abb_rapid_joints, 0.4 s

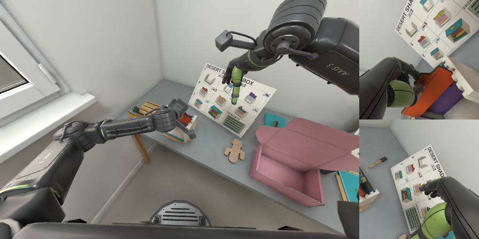R joints 102 46 -71 117 -105 98 -113, 457 -162 355, 0 0 -100, 100 0 0, 96, tips 15 -12 123, 21 106 124, 4 106 125, -13 107 122, -28 104 102. L joints 64 26 -77 116 14 -80 46, 514 17 165, 44 15 -88, -79 53 -30, 0, tips 22 -58 117, 22 -74 127, 6 -44 74, -10 -40 67, -21 -39 60. Torso joints 430. Base. Head 2 48. Camera 102 1 597, 66 2 -75, 3 -100 0
T_ROB_R: MoveAbsJ [102.4,46.5,-71.2,117.1,-104.8,97.9,-113.1], vmax, fine, tool0;
T_ROB_R: g_MoveTo 96.0;
T_ROB_R: Set_thumb [14.9,-12.0,123.1];
T_ROB_R: Set_index [21.1,105.6,124.2];
T_ROB_R: Set_middle [3.9,106.3,125.3];
T_ROB_R: Set_ring [-12.5,106.7,121.6];
T_ROB_R: Set_little [-28.1,104.3,102.2];
T_ROB_L: MoveAbsJ [64.1,26.3,-76.8,116.0,14.2,-80.4,46.4], vmax, fine, tool0;
T_ROB_L: g_MoveTo 0.0;
T_ROB_L: Set_thumb [22.5,-58.4,117.2];
T_ROB_L: Set_index [21.8,-73.5,126.7];
T_ROB_L: Set_middle [5.9,-43.6,74.3];
T_ROB_L: Set_ring [-10.2,-39.5,66.8];
T_ROB_L: Set_little [-21.1,-38.6,60.4];
Set_torso [429.7];
Set_base [0.0,0.0,0.0];
Set_head [1.5,48.2];

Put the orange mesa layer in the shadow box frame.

T_ROB_L: MoveAbsJ [60.5,26.5,-80.4,113.3,8.7,-76.3,49.1], vmax, fine, tool0;
T_ROB_L: Set_thumb [22.5,-61.7,115.4];
T_ROB_L: Set_index [21.5,-69.8,126.1];
T_ROB_L: Set_middle [5.8,-43.3,74.9];
T_ROB_L: Set_ring [-10.2,-39.6,66.4];
T_ROB_L: Set_little [-21.0,-39.1,60.7];
Set_base [0.1,0.1,0.0];
